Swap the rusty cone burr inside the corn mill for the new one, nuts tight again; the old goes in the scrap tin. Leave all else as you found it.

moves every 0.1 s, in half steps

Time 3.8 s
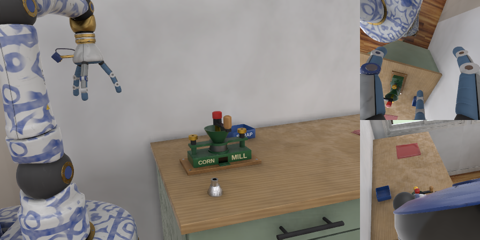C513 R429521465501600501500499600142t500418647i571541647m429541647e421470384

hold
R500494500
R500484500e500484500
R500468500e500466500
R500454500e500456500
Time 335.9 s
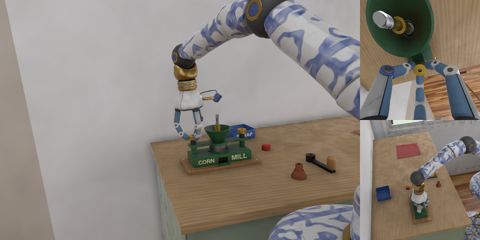C513 R505561462505600502434504425023t500480646i517509646m483510647e546480394

R501500498506620501500i484492491m517490491
R501500498504620500500t500513494
R500500500504622502500i485492492
R500500500504622500500
R501500498504622500500
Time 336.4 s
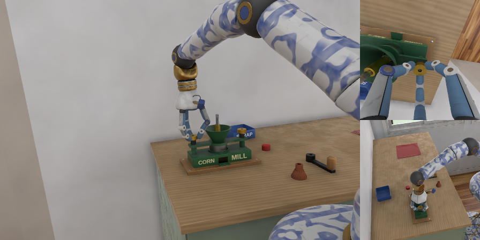C513 R505561462505600501403504526023t500480646i517510646m483510647e541480392

R501500498504620500500
R501500498506620501500
R501500498506620501500
R500500500504614500500e475504486
R500500500502572501500
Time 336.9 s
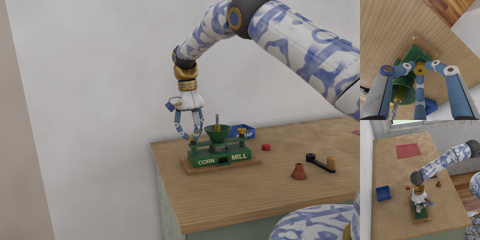C513 R505561462505600501474500596023t500481646i517510646m483510647e536481389

R498500499502528501500
Rt500511495i487493493m514490492
Rt500509496i488494495m512491493
Rt500508497i491495496m510493495
R500498500500498500500t500503499i497498499m504498499
R500498500500488500500t500499500i501500500m500501500
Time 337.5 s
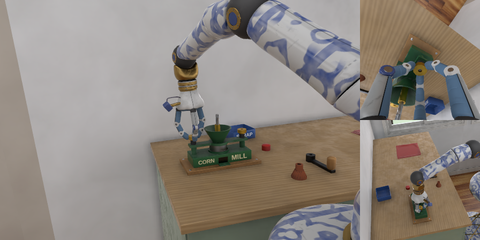C513 R505561462504600502478499598024t500480646i517510646m482510647e535480388

R500496500498448499500t500499500m499501500
R500494500496406498500t500498500i501501500
R500492500496384498500t500498499i502501499m499501499
R500494500496378500500t500497499i503501499m497501499
R500496500494378499500i502501500
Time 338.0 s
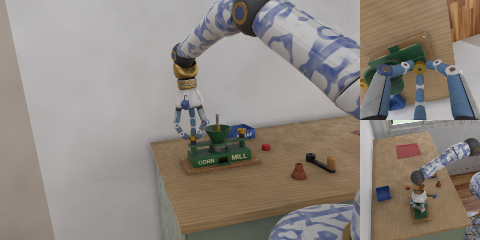C513 R505560461504600502415503553030t500477646i520512646m480512647e539479390

R502498501495378497500m498501500
R503500499495378497500t500499501
R501500498496378500500i501500501
R500500500496378500500
R500500500494378499500i501500500
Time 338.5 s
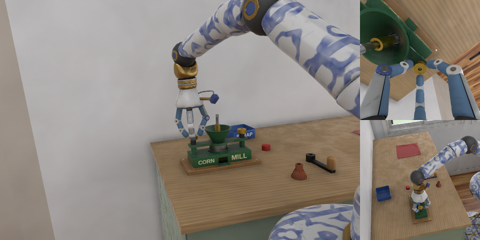C513 R505560462504600502416505447034t500475647i522512647m478513647e545479393

R500500500494380499500
R500502500496380500500
R500504500496378500500
R500506500496386498500e510504507
R502506501498428499500
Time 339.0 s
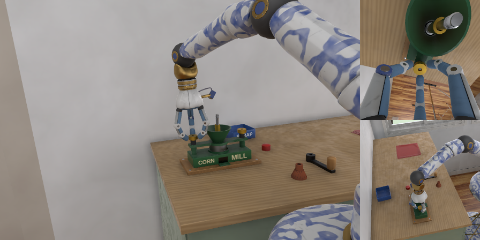C513 R505561462505600502508501400034t500475647i522512646m478513647e549481396

R501502498500472500500
hold
hold
R500500500500502500500t500503500i498499500m503498500
R500500500500504500500t500505500i496498500m504497500
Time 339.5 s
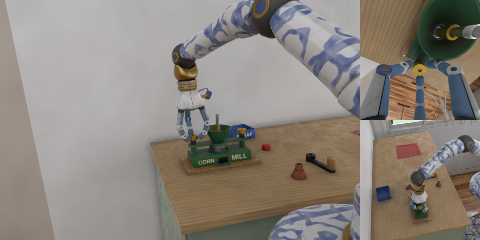C513 R505561462505600502520501402033t500476647i522512646m479513647e549481396

Rt500505500m505497500
R500500500500504500500t500505500i496498500m505497500
Rt500500499i496498501m501500500
R500500500500512500500t500502499i499500500m502499499
R500500500502552501500t500508496i493496496m509494495
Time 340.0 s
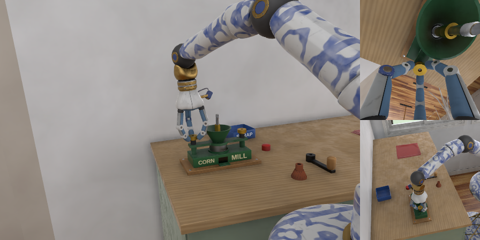C513 R505561462505600502515501401026t500478647i518510647m482511647e549481396

R500500500504594502500t500513495i487493492m516490492
R501500498504616500500t500514494i484492491m516490491
R501498498504620500500i484493492m514490492
R501498498504620500500t500515493i482493491m516489491
R501498498506622501500t500516493i480492490m517488490
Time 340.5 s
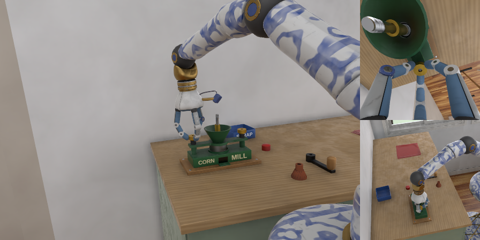C513 R505561462505600502426505433023t500480646i518508646m484511646e545480394

R501498498506622501500t500517492i479492489m518486489
R500498500504622502500t500511495i484499493m511487493
R500498500504622502500m510485493
R500498500504622500500t500512495i483500493m512484492
R500498500506622501500t500514494i480499491m513483490
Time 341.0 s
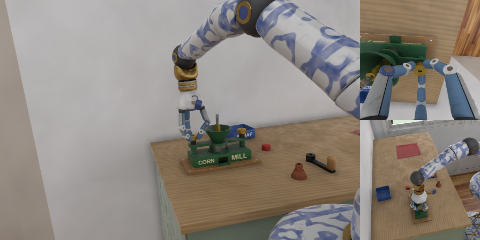C513 R505561461505600501407504536022t500481646i519505645m485513646e540480391

R500498500506622501500t500515493i478499490m515480488
R500498500504622500500t500516493i476501490m515478488
R499498502504614500500i476502490m513476488e475508488
R499498502504574502500i475504490m512474488
R502498501502530501500i475506490m511473487
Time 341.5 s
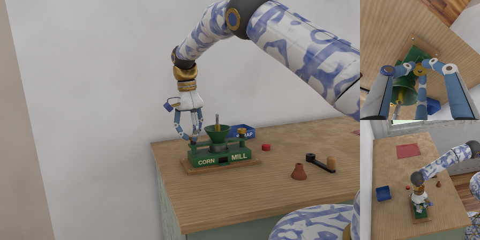C513 R505561461505600502476500597022t500481646i518502645m487515646e535481388

R502498501t501516492i475507490m511473487
hold
Rt501512494i481503493m511480490
Rt500504498i494501498m504494497
Rt500499500i501500500m499500500
R502498501500504500500t500499500i501501500m498500500
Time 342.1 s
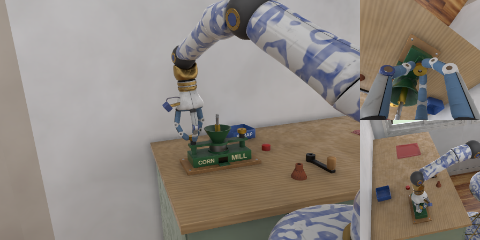C513 R505561461505600501478500598024t500480646i520501645m487516646e535481388

Rt500499500i501502500m497500500
Rt500498500i501503500m497500500
R500494500t500495500i503506500m494502500
R500476500500498500500t500492500i506508501m492500500
R503454499500494500500t500494500i504510501m493499500
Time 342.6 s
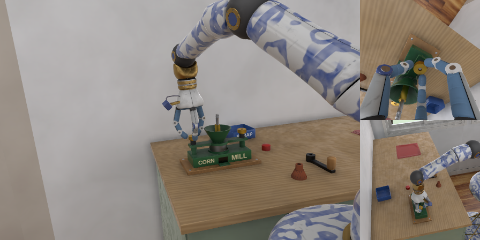C513 R505559462505600501479500598035t500474647i524507645m480517646e535480388

R513430500500486500500t500497500i501507501m495498500
R527416499500478500500m498498500
R552424498498474499500
R573442494497474501500
R597464495497474501500
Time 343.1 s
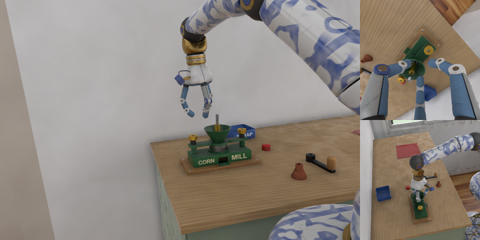C513 R515541461504600502461500592041t500471647i525514646m476515646e543471385

R613482495499472502500
R618500493499472502500
R619514491498470499500
R618524493498470499500
R617532495499470502500
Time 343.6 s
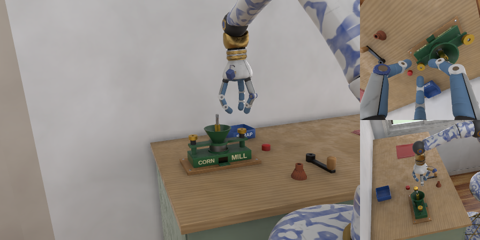C513 R546542459503600501438500579041t500471647i525514646m476515646e558462380

R615540494499470502500
R613544495500470500500
R609548493500470500500
R608552495500470500500
R606558494500470500500
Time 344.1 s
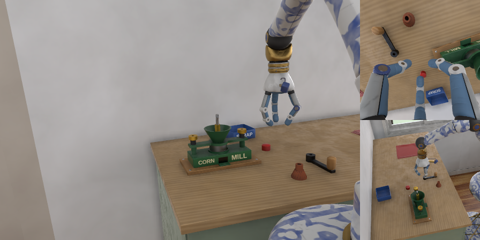C513 R576554457501600501419500559041t500471647i525514646m476515646e570461381

R600564494500472500500e535518525
R591568494500472500500
R577568496500474500500
R552558498500474500500
R528544497501476498500
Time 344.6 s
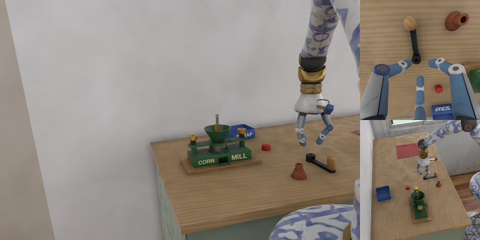C513 R597571456500600500407500536041t500471647i525514646m476515646e580466388

R510524498501486498500
hold
R500500500
hold
R500502500
R500514504
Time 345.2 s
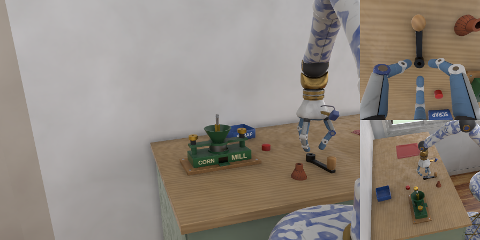C513 R599575456501600501405500531041t500471647i525514646m476515646e581467390

R501530507
R502538505
R501538503
R500530500
R500520500
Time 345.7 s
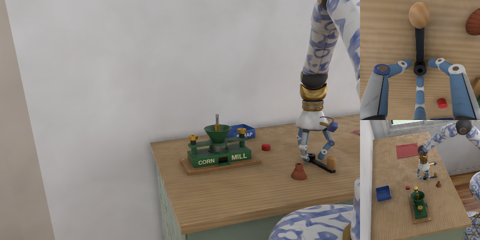C513 R599584457501600500405500531041t500471647i525514646m476515646e582472394

hold
R500502500
R500500500
hold
Rt500503500i498499500m502498500
Rt500505500i496498500m504497500
R500500500500502500500t500505500
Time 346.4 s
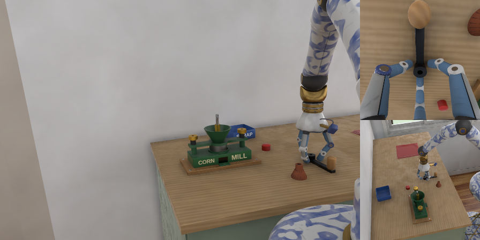C513 R599585457501600501405500531035t500475647i523513646m478513646e582472394

Rt500505500i496498500m504498500
Rt500505500i496498500m504498500
Rt500505500i496498500m504498500
Rt500505500i496498500m504498500
Rt500500499i500501500m504497500
Rt500505498i494497498m505497498
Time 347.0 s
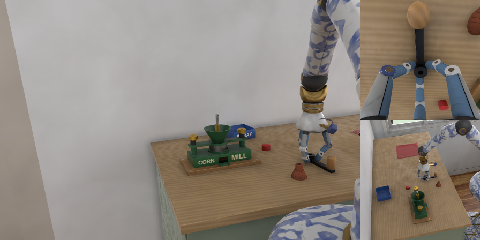C513 R599585457501600501405500531026t500480647i519511647m483510647e582472394

Rt500513494i484491492m515491492
Rt500517493i480488489m518489489
R500496500t500515493
R498484499
R493470501m517490490
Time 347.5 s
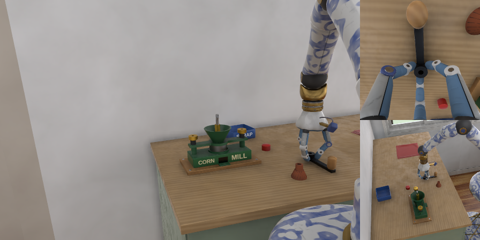C513 R599583457501600501405500531022t500482646i518511646m485509646e582472394

R474456503
R454444505
R435438507500498500500t500515492i480487488m517490490
R425438509t500518491i477486486m519489488
R421440509t500520489i475485483m522488486
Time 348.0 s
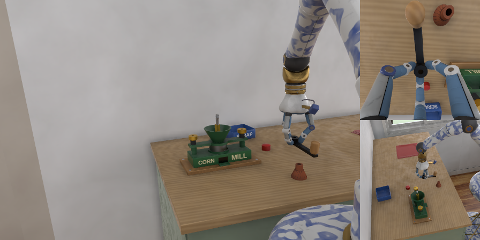C513 R584568459501600501405500531021t500482646i518510646m485509645e576466388

R421442509498498499500t500521489i474484483m522487486
R418444510i474484482
R418446510499498502500
R416446510499498502500
R416448510
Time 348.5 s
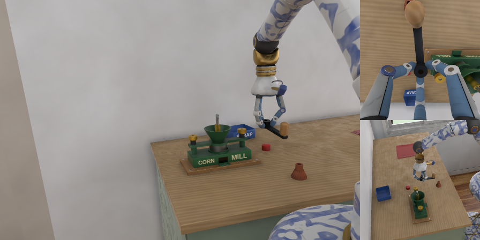C513 R562553462501600501404500529021t500482646i518510646m486509645e568463385

R414450511500498500500
R414452511500496500500
R414452511
R415454511
R415460511m521488487
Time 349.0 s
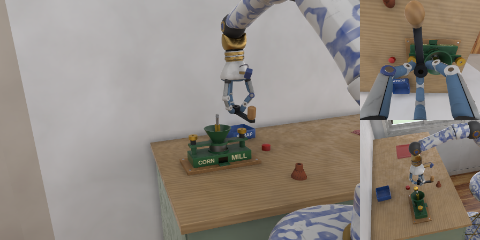C513 R539541465501600501404500528021t500482646i518510646m486509645e559466385

R418466510499498502500
R435482507
R455496506500498500500
R479502503
hold
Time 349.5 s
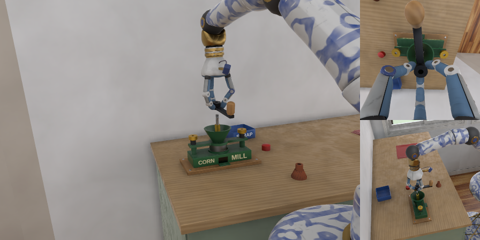C513 R526538466501600501404500526021t500482646i518510646m486509645e553471389

hold
R501498498
R500500500496500500500
R501508503486506496500
R502518505479512493500
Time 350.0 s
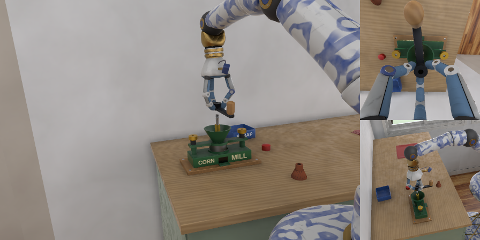C513 R526539466502600495404503529021t500482646i518510646m486509645e552474391

R502522505481512493500
R502518501488508497500t501521488m520488488
R501514498
R501512498498502499500
R500508500498500499500
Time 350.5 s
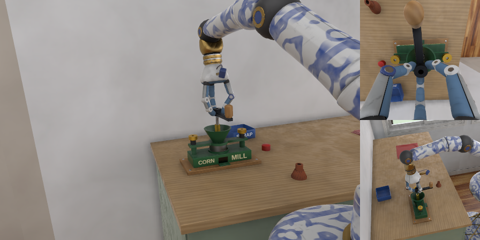C513 R527544467504599488406508534021t500482646i518510646m486509645e551481397

Rt501521489i473483481
hold
R501498498
R501500498
R501506498
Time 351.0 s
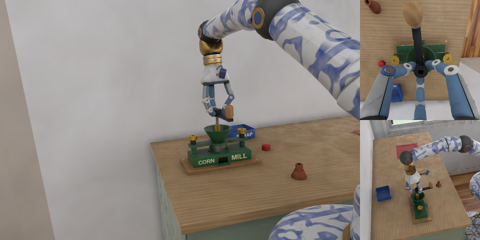C513 R527544467504599488406508533021t500482646i518510646m486509645e550482397

R501510498500502500500
R501514498
R501512498500502500500t501521489i473484481m519487489
R500510500t501521489
R500510500t501521489
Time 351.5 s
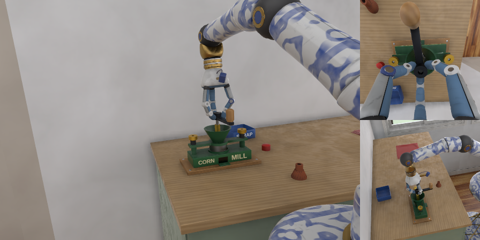C513 R527547467504599488407508535021t500482646i518509646m485509645e551481397

Rt501521489m520487488
Rt501521489
Rt501521489
R500508500t501521489
R501518498t501521488i473485481
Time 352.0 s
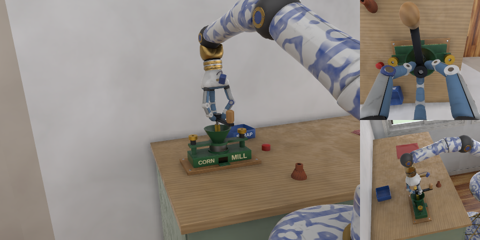C513 R527549467504599488407508535021t500482646i518509646m485510645e550482397

R501520498t501521488
R500514500t501521488
Rt501521489i473485482
Rt501521489
R501500498t501521489
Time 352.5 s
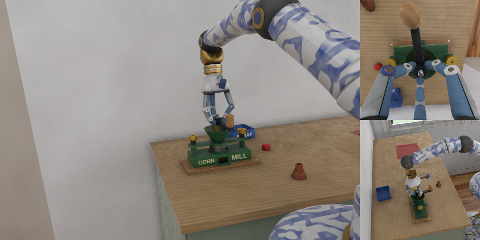C513 R527551467504599488407508535021t500482646i518510646m485510645e550482397

Rt501521488i473485481
Rt501521488
Rt501516492i479488487m515489492
Rt500506498i492496497m505496498
R500500500t500499500i501500500m500501500
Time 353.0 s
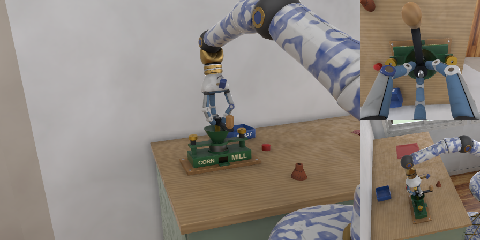C513 R527551466504599488407508535023t500482647i519510646m484510646e550482397

R500500500500502500500t500499500i501500500m499501500
Rt500498500i501500500m499501500
Rt500498500i501501500m498501500
R500496500t500494500i504503500m495502500
R500474500t500491500i507505500m491504500
